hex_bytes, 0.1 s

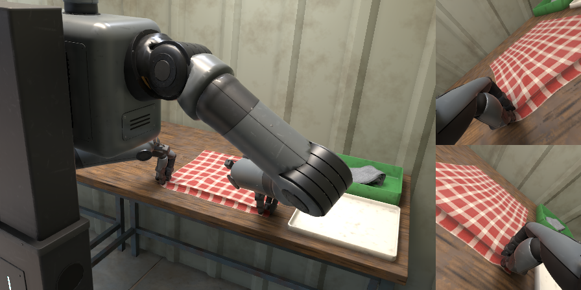R 159 571 968, -1 100 -2, 43 2 90, 0, tips 16 36 124, 24 51 125, 6 51 125, -13 48 121. L -135 571 1110, 0 100 -1, -46 -1 -89, 0, tips 16 -37 124, 24 -50 125, 6 -45 124, -13 -48 121. Base. Camera 587, 2 37 93, 100 -6 0

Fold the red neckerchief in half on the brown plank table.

8088277B5800800800FFF8008008008008008008008008008008008007FB7CC7B5800800800FFF800800800800800800800800800800800800800800800
